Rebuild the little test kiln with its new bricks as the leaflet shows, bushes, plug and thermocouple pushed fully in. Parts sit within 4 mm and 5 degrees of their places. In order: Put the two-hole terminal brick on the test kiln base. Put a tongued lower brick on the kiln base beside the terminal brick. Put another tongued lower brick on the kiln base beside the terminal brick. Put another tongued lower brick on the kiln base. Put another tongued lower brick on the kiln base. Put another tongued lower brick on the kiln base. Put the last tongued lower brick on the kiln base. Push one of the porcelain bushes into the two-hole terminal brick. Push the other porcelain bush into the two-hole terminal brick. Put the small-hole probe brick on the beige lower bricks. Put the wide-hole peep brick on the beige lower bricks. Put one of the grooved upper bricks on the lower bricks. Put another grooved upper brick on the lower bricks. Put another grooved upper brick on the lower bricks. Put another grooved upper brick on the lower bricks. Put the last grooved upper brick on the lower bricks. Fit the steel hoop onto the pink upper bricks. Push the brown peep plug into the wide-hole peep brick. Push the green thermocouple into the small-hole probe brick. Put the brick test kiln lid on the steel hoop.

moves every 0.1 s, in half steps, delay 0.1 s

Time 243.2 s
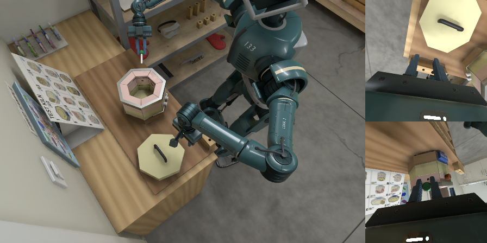C563 R456728455504564423600501506021e517685538 L511724340501600500432500574036e572662297

R502550480500500500500
R502524474
R502506482
R502500492
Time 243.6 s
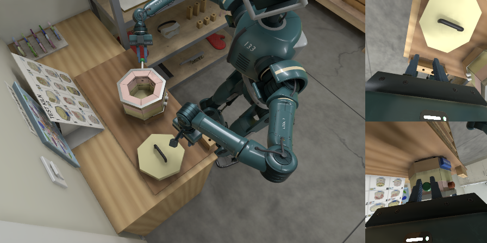C563 R457736451503564423600501505021e516689536 L511724340501600500432500574036e572662297

hold
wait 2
R500500496
R500500494
R500502492502498500500
